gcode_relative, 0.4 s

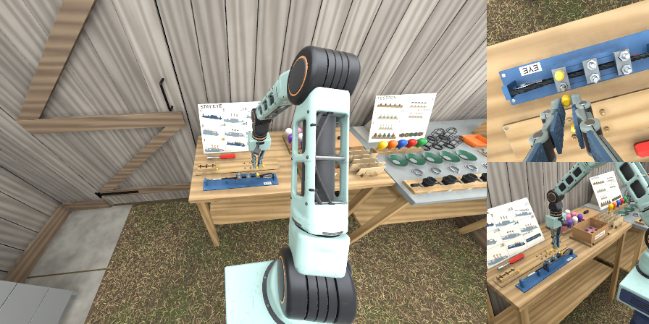R 554 -8 109, 1 0 -100, 2 100 0, 12. Base. Camera 0 126 725, 68 -8 -73, -12 -99 0

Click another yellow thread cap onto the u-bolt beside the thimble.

G91 G1 X-6.7 Y-0.3 Z-1.9 A0.0 B-0.2 C0.3 S0.0
